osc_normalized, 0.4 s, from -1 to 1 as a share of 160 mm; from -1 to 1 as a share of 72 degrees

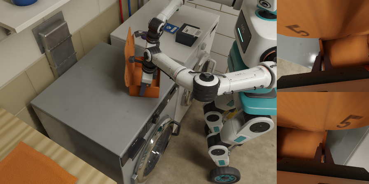R 568 -102 32, 19 0 -98, -3 -100 0, 9. L 574 118 35, 18 -1 -98, -3 -100 0, 9. Base. Camera 514 920 962, 6 -65 -75, -100 -8 -1

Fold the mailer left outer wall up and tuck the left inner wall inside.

[0.000, 0.000, 0.000, 0.000, 0.000, 0.000, 1.00, -0.001, -0.001, -0.010, 0.000, 0.000, 0.000, 0.89, 0.000, 0.000, 0.000]
